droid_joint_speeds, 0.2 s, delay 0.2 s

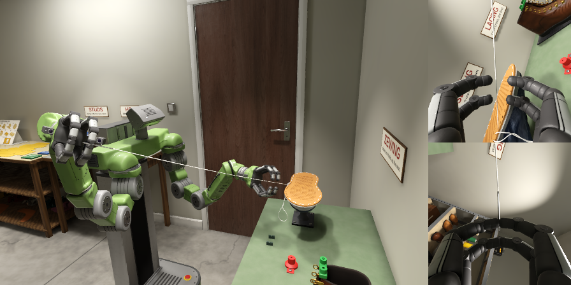R joints 71 67 58 42 75 -97 -5, 433 -669 1328, 90 -43 -1, 18 36 91, 0, tips 18 -7 130, 18 6 131, -18 6 130, -18 -6 130. L joints -23 20 54 68 20 -61 34, 719 -86 1029, 90 -43 0, -15 -31 -94, 22, tips 18 19 131, 18 -19 131, -18 -19 131, -18 19 131. Torso joints 400. Base. Camera 890 -1037 1444, -40 89 -24, 92 40 -5

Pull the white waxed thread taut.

[0.02, 0.06, -0.04, -0.04, 0.01, 0.02, -0.03, 1.00, 0.000, 0.000, 0.000, 0.000, 0.000, 0.000, 0.000, 0.000, 0.000, 0.000, 0.000, 0.000, 0.00, 0.02, -0.01, -0.01, 0.00, 0.00, 0.00, 0.83, 0.000, 0.000, 0.000, 0.000, 0.000, 0.000, 0.000, 0.000, 0.000, 0.000, 0.000, 0.000, 0.000, 0.000, 0.000, 0.00]
